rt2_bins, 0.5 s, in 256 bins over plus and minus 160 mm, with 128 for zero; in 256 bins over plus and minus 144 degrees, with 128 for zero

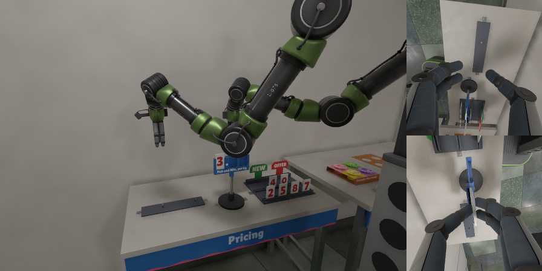R 433 316 1062, -6 -1 -100, -99 -9 6, 0, tips 0 -9 145, 12 8 147, -12 8 147. L 413 641 1090, 0 0 -100, 100 9 0, 38, tips 0 28 146, 12 -27 147, -12 -27 147. Base. Camera -411 598 1337, 95 -16 -27, -18 -98 -3

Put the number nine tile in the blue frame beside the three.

0 128 127 106 128 129 128 254 128 128 128 128 128 128 128 128 128 128 128 128 128 128 128 179 128 128 128 128 128 128 128 128 128 128 128 128
